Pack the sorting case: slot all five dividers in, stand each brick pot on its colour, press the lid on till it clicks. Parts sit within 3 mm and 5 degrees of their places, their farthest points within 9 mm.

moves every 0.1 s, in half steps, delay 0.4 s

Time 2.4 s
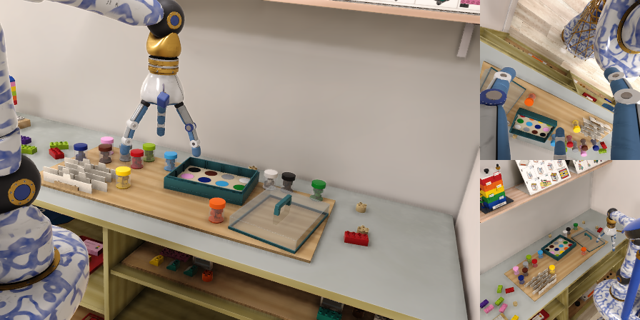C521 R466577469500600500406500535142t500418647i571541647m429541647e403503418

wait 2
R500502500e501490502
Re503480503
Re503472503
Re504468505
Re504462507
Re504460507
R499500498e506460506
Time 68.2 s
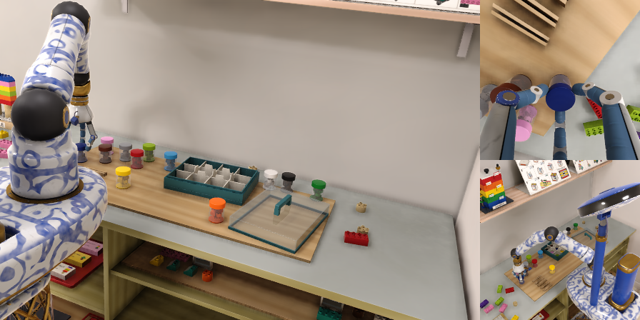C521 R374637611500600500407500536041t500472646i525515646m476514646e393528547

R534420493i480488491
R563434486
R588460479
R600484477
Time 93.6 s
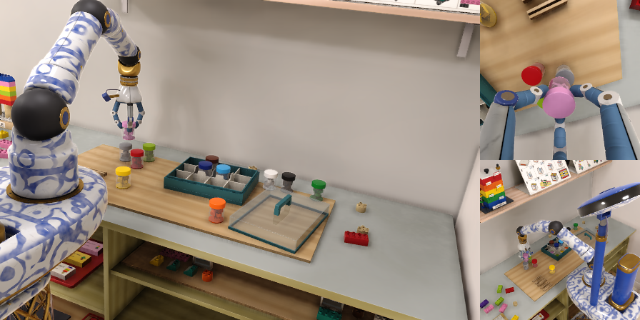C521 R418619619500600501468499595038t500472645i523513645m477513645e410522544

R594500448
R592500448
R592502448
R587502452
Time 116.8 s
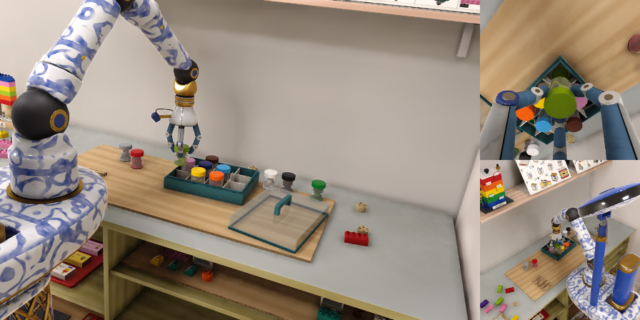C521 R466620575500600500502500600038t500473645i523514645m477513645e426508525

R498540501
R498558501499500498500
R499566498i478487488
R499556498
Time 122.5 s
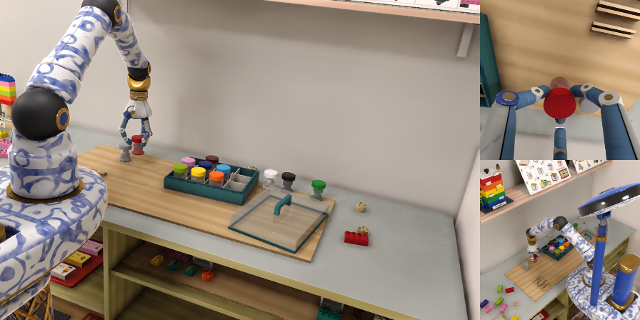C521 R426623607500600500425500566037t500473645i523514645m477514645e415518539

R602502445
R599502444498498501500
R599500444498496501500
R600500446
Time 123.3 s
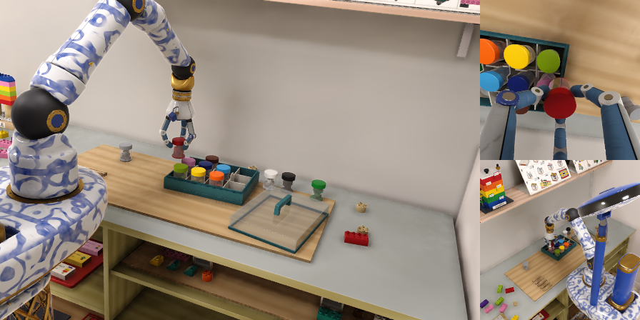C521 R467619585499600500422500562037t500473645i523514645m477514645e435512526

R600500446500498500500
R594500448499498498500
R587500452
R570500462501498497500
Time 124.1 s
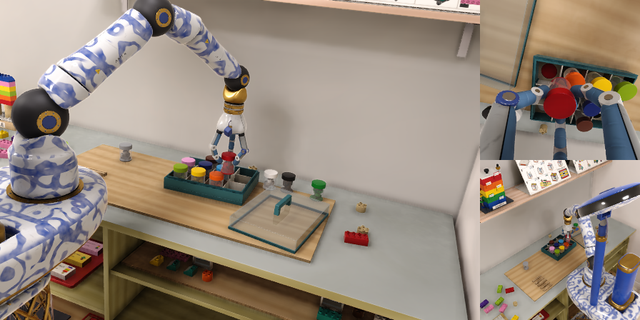C521 R507620563500600500420500560037t500473645i523514645m477514645e453519516

hold
R500518500
R500542500499500498500
R500562500
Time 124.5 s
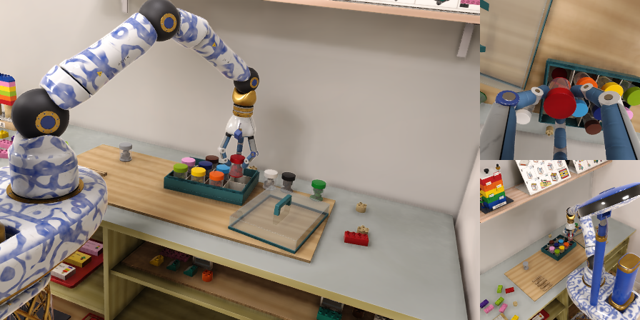C521 R510620562500600500419500559037t500473645i523514645m477514645e455520516

R499568498
R499556498
R499538498t500514494i483489491m517489492
R497520499499500498500t500505498i494496498m506496498
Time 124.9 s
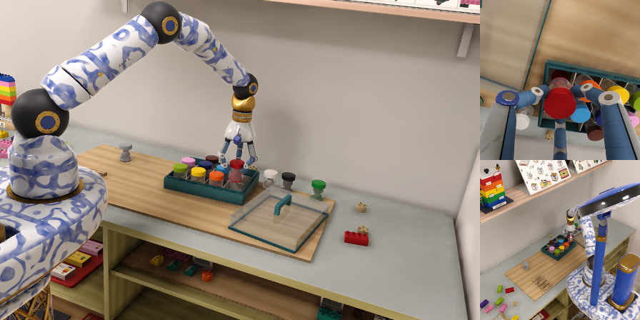C521 R510628562500600499419501559037t500473645i523514645m477514645e456523517

R500510500t500499500i501500500m499500500
R500502500t500499500i501501500m499501500
R500500500t500499500i501501500m499501500
Rt500498500i501501500m499501500
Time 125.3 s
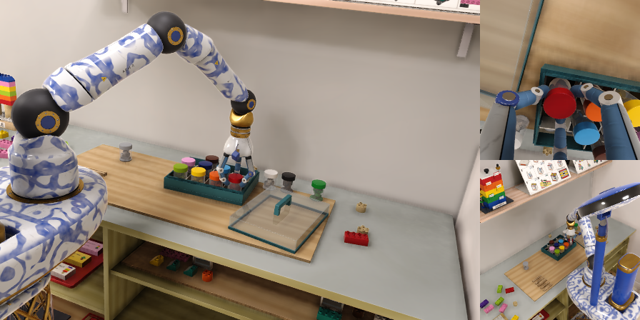C521 R510637561501600499419501559038t500473645i523514645m477514645e459527519

Rt500496500i503502500m497502500
Rt500496500
Rt500496500m498501500
R500498500
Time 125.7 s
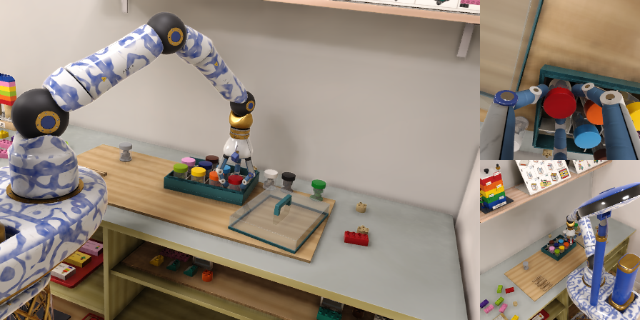C521 R510637561501600499419502559043t500471645i525515645m475515645e459527519

R500484500t500498500
R500466500i501500500m499500500
R496450501t500499501i502501501m498501501
R489444506t500497501i504502501m496502501
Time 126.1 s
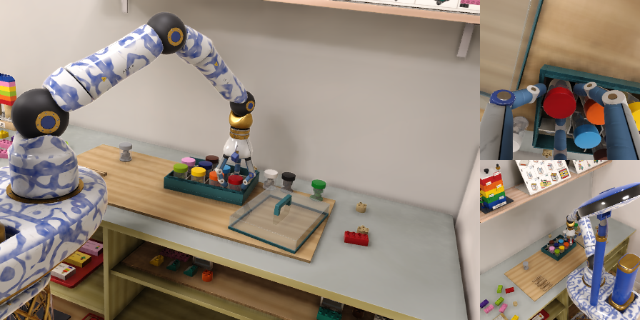C521 R510637561501600499419502559049t500467645i528517645m472517645e459527519

R463456523
R434476543m497501501
R415490555i502501500
R408496558
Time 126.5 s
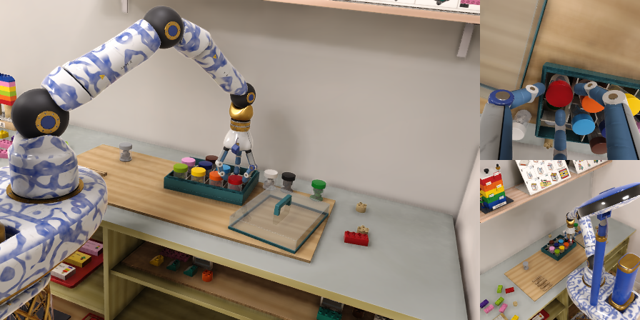C521 R509628562501600499419502559053t500465646i529517646m471517646e456522517

R405500557
R406500559501500502500
R406500559
R408500558e452498533
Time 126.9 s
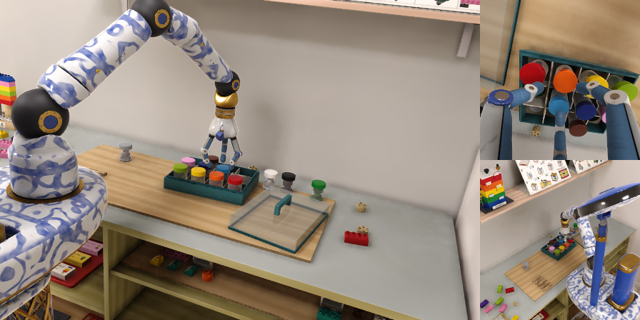C521 R493625572501600499419502559058t500463646i532519646m468519647e447518522

R406500559
R406498559
R408498558
R408500558
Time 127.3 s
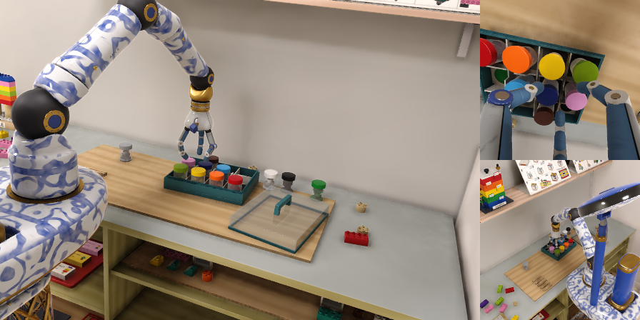C521 R473625584501600499419501559059t500463646i532519646m468519647e437516528

R406500559
R406500559
R408500558
R408500558
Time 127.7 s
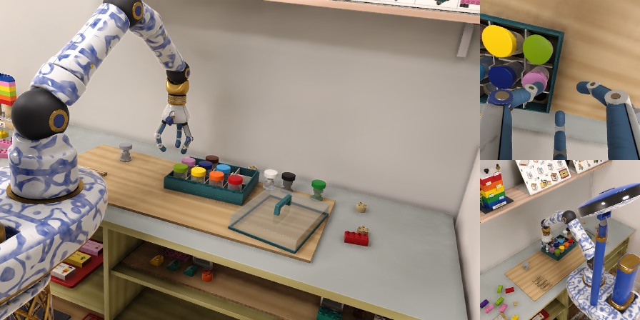C521 R453625597501600499419501559059t500463646i532519646m468519647e428517534

R406500559
R408502558
R413508556
R421516549
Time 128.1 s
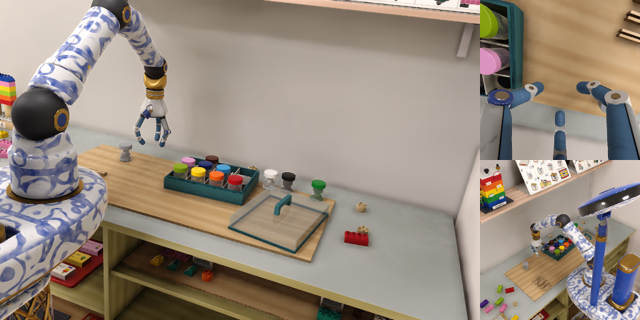C521 R433625609501600499419501559059t500463646i532519646m468519647e418521541

R446526533
R472532518503500501500
R494522506
R498508501
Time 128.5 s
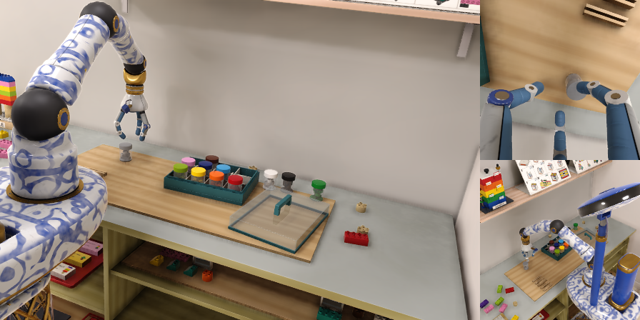C521 R415626621501600499419501559059t500463646i532519646m468519647e410529548

hold
hold
R497516499
R495532497
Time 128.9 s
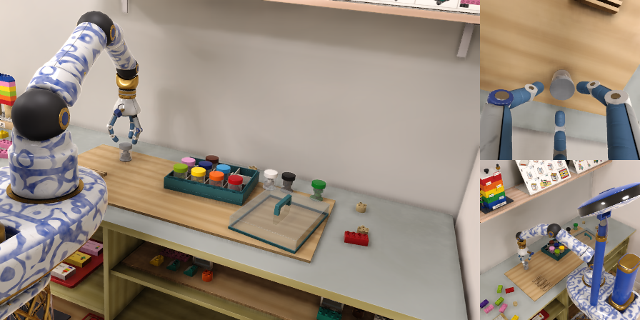C521 R411631623500600500419500559059t500463646i532519646m468519647e408533550

R495542497
R497538499t500502500i498499500m503498500
R499526498t500504500i496498500m504497500
R500512500
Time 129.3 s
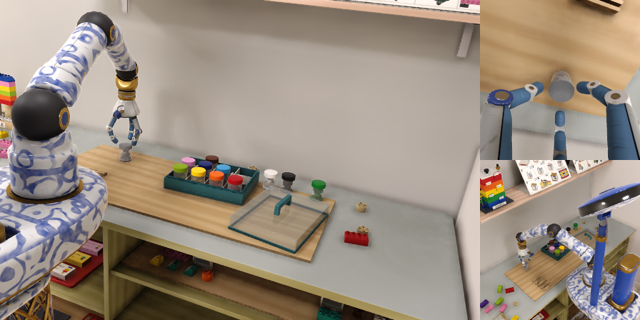C521 R410634623500600500419500559059t500463646i532519646m468519647e408534551

Rt500501500i499499500m501500500
Rt500505499i493496498m508496498
Rt500501500i499499500m502499500
Rt500504500i497498500m504498500
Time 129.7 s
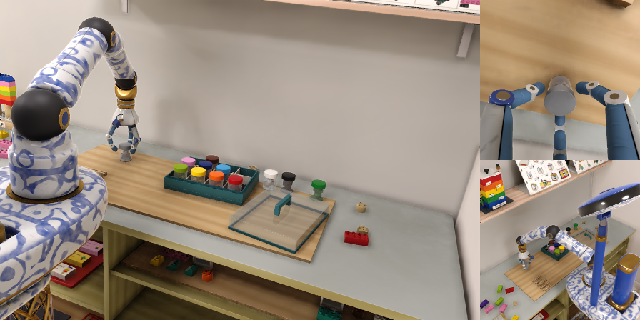C521 R410640623500600500419500559052t500466646i530518646m471516647e408537552

Rt500503501i498499501m502499501
Ri497498501
Rt500501500i499499500m502499499
Rt500508497i489493496m512493495
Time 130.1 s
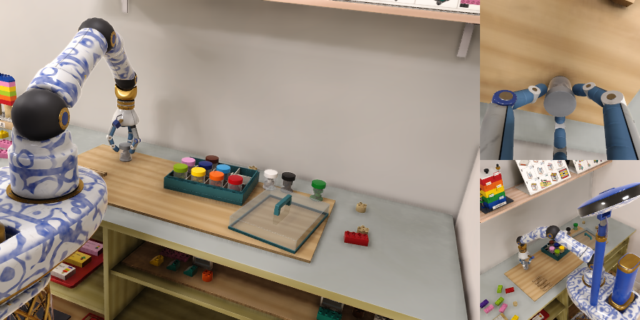C521 R410640623500600500419500559045t500469646i527516646m475515646e408537552

R500498500t500516493i480489490m520488489
R500484500i480489490m520488490
R500464500i482490491m518490491
R502440499
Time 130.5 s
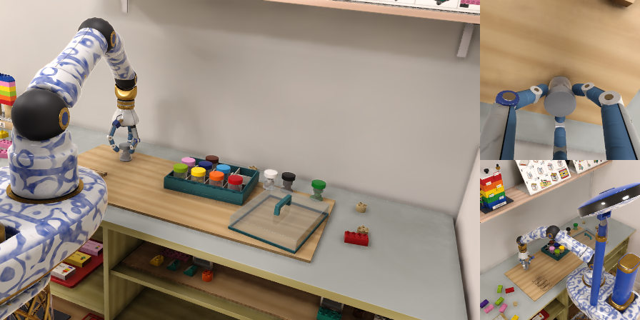C521 R410640623500600500419500559041t500471646i525514646m477513646e408537552

R508422499i482489492
R530420503m518489491
R557432506
R577462508
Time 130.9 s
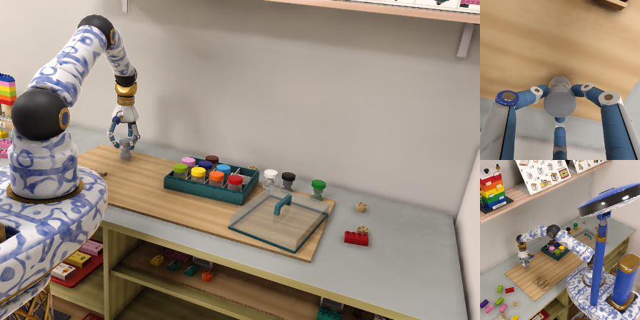C521 R410633623500600500419500559038t500472646i524514646m478513645e408533550

R578488508
R563500506
R544502505
R524500503
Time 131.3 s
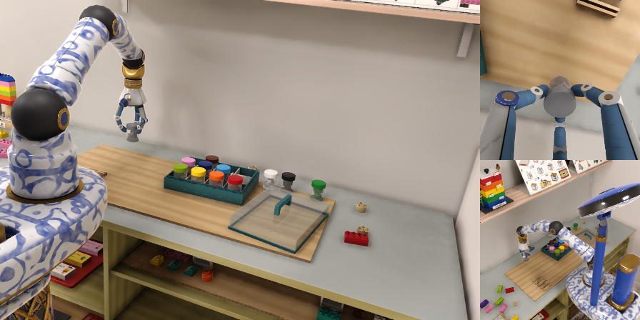C521 R420620624500600500419500559038t500472646i524514646m478513645e413529547

hold
hold
hold
B500498500
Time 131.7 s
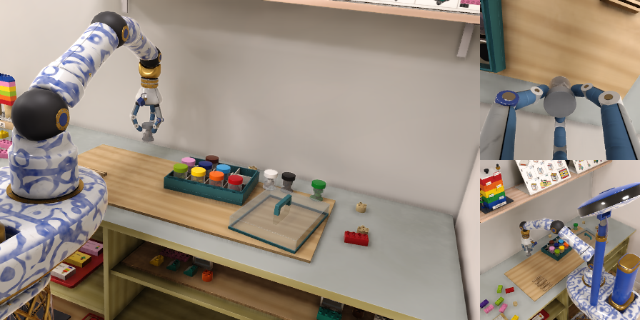C521 R430620625500600500419500559038t500472646i524514646m478513645e418532548

B500491500
B500482500
B500472500
B500463500
B500455500
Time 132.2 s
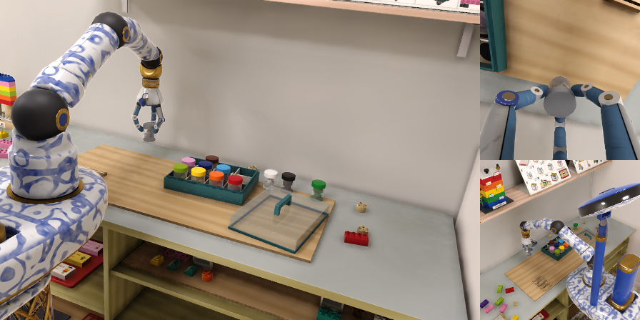C521 R431620624500600500419500559038t500472646i524514646m478513645e419532548

B500449500
B500444500
B500440500
B500438500
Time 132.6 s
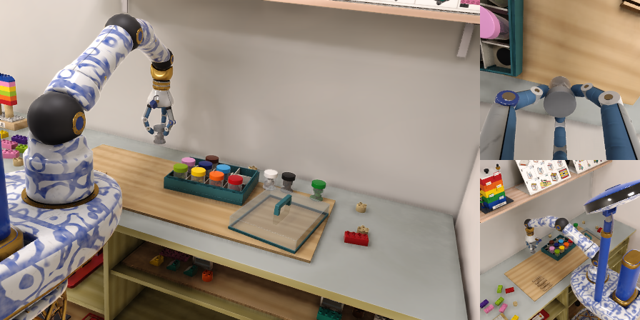C521 R445620619500600500419500559038t500472646i524514646m478513645e432532543

Rm517489492 B500438499
B501440499
B501443500
B500447500
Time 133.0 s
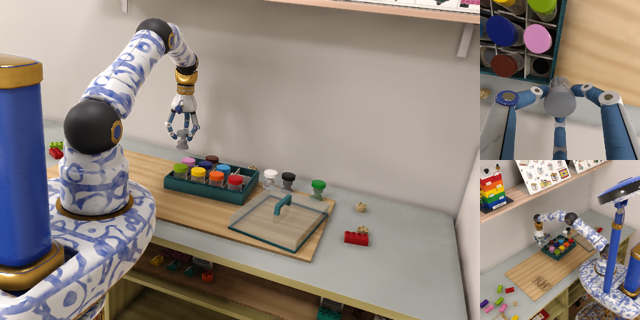C521 R468620610500600500419500559038t500472646i524514646m478513645e455532533

B500453500
B500461500
B500469500
B500478500
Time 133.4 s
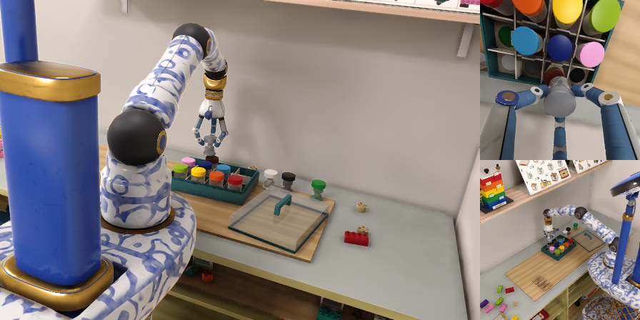C521 R491620601500600500419500559038t500472646i524514646m478513646e478532525

B500488500
Ri483488491
hold
hold
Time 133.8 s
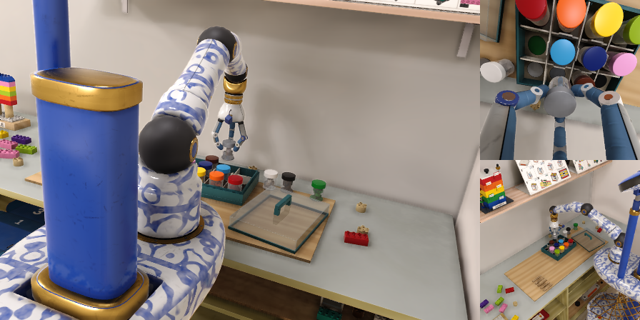C521 R504620596500600500419500559038t500472646i524514646m478513646e491532520

hold
R500520500
R498542501
R496560501
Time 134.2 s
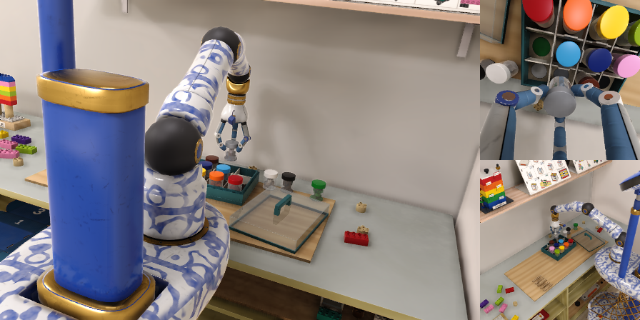C521 R505620596500600500419500559038t500472646i524514645m478513646e492532519

R496566501
R497556499
R497538499t500511496i487491494m513492495
R500520500500500500500t500504499i495497499m505497499
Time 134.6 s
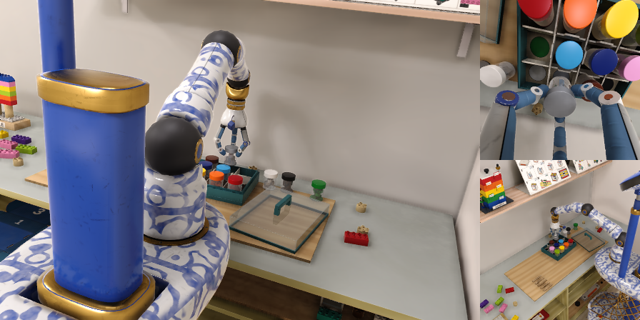C521 R505628596500600500419500559038t500472646i524513645m478513646e492536521

R500510500t500499500i501500500m499500500
Rt500499500i501501500m499501500
Rt500498500i501501500m498501500
Rt500498500i502501500m498501500
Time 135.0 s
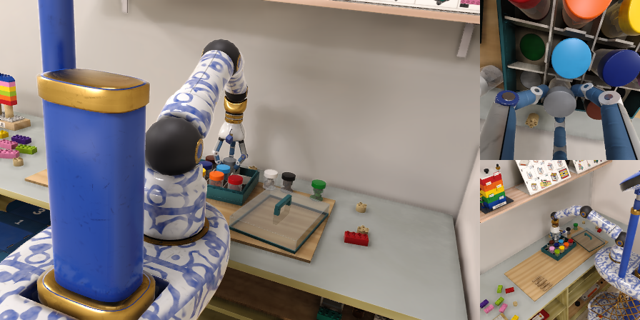C521 R504637596500600500419500559039t500472646i524514646m477513646e492541523

Rt500495500i504502500m494504500
Rt500495500i505503500m492505500
Rm490506500
R500496500m490506501
R500484500m492504501
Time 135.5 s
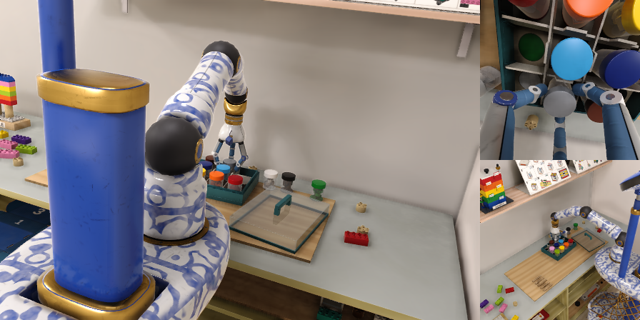C521 R504637596500600500419500559045t500468646i527515646m476514646e492541523

R500466500m498501501
R502452499m502499501
R509448497t500498500i501501500m502499500
R541458489499498498500m502499500
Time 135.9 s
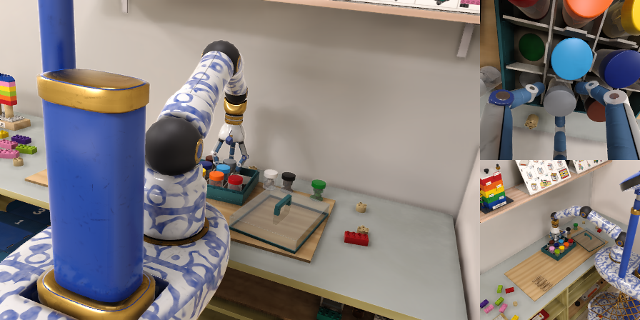C521 R504636596500600500419500559058t500464646i531518646m466520646e492540523

R571474479
R592490472499498498500
R599498469501496497500
R602498471501496497500
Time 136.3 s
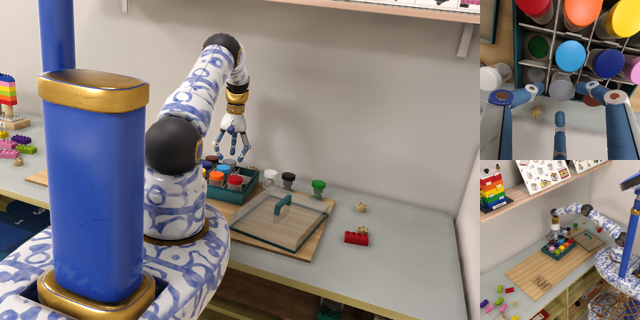C521 R507626595501600500419501559058t500463646i532518646m467519646e493535520

R602498471501496497500
R602500471
R602500471501496496500
R602500471
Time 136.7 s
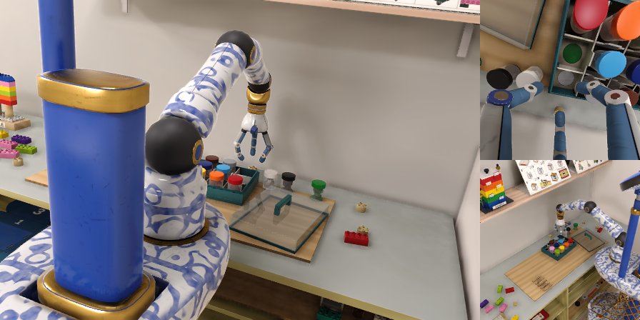C521 R528625589502600500418502557059t500462646i532519646m467519646e503533516

R602500471501496496500
R602500471
R600502471501496497500
R594508471
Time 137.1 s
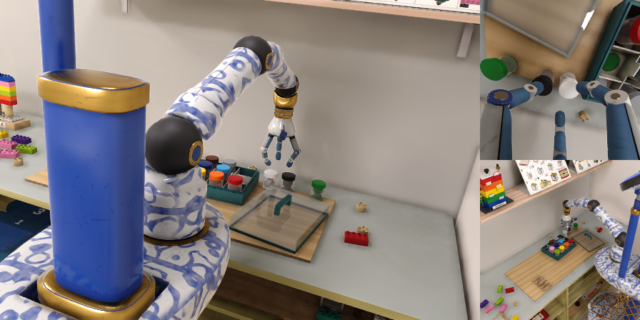C521 R549625583504600501416503555059t500462646i532519646m467519646e513536513

R582516475501498497500
R554524484
R527528493
R509520497499500498500
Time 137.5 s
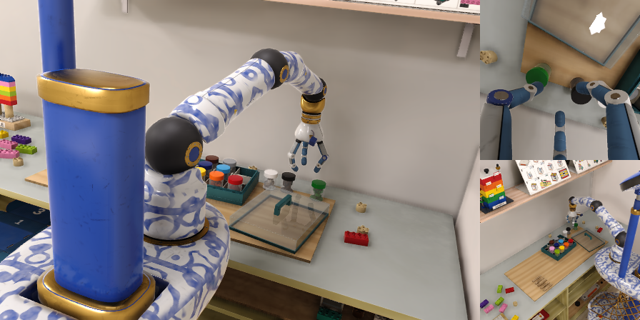C521 R570625577505600501415504553059t500462646i532519646m467519646e523544510

hold
hold
hold
hold
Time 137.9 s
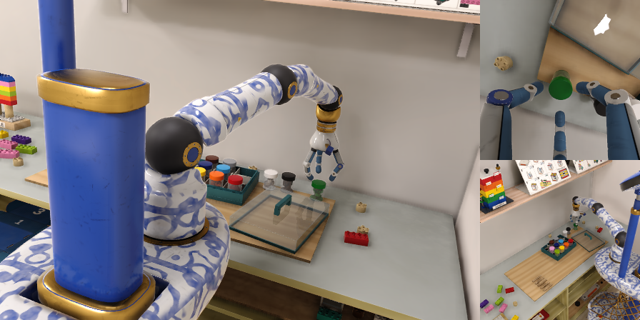C521 R578630574506600501415504552059t500462646i532519646m467519646e527550510

hold
R501516502
R499534503
R499544503
R499538503t500502500i499499500m502499500
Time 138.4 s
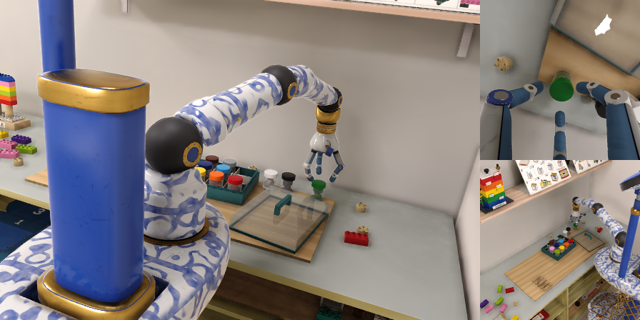C521 R578630574507600501415505552059t500462646i532519646m467519646e527550510

R501526502t500504500i497498500m504498500
R501514502
Rt500504500i497498500m503498500
Rt500504499i494497499m506496498
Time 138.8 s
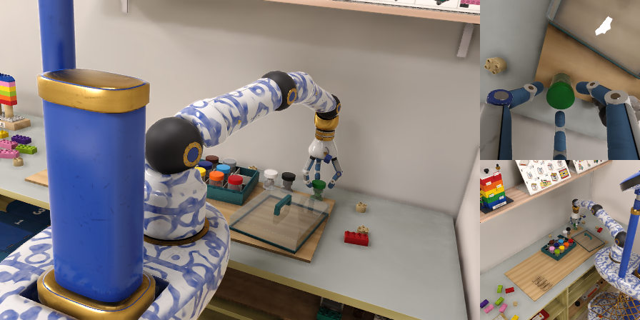C521 R578638575506600501415505552058t500463646i532519646m468519646e527555511

Rt500501500i499500500m501499500
Rt500503501i497498501m503498501
Ri498498501m502499501
Rt500504501i497498501m503498501
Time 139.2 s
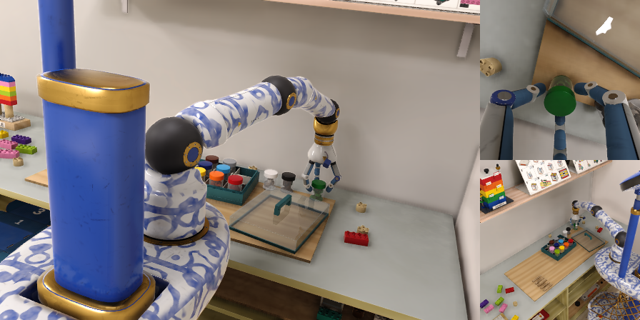C521 R578640575507600501415505552049t500468646i528516646m472516646e527556511

Rt500505499i494497498m506496498
Rt500513495i484491493m516491493
R499496498t500518492i477487488m523487488
R499480498t500514494i482489491m519490491
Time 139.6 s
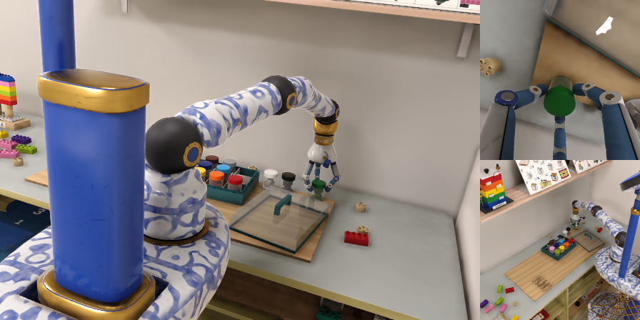C521 R578640575507600501415505552043t500470647i526515647m475514647e527556511

R500456500t500512496i484490493m517491493
R496428501t500511496i485491493m516491493
R485410501500498500500
R454420501i485492494
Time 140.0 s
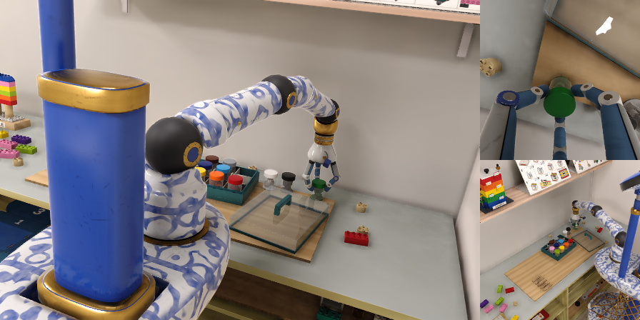C521 R578638575507600501415505552038t500473646i524514646m477513646e527555511

R418442502500496500500t500511496m515491494
R395468501
R386488500500496500500
R384500500498494501500
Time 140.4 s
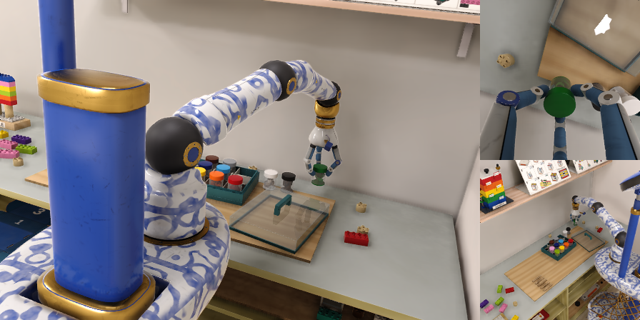C521 R574622575507600502414505552038t500473646i524514646m477514646e524543509

R382502501t500510496i486492494m515492494
R383502503499496503500m514492494
R385500502501496502500e441464500
R389500503500494500500
